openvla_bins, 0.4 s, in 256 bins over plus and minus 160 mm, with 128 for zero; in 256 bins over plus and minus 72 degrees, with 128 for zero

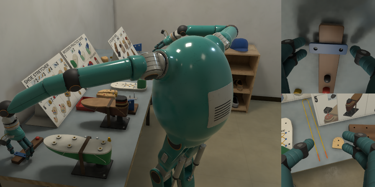R 107 -311 1851, -72 42 55, 36 -45 82, 47, tips 0 -33 145, 12 32 147, -12 32 146. L -542 269 1190, 2 88 48, -95 -13 28, 75, tips 0 47 146, 12 -45 147, -12 -45 147. Base. Camera 834, 0 -88 -48

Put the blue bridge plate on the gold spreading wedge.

128 128 128 128 128 128 96 128 128 128 128 128 128 128 128 128 128 130 129 128 128 128 119 128 120 128 128 136 128 128 136 128 128 128 128
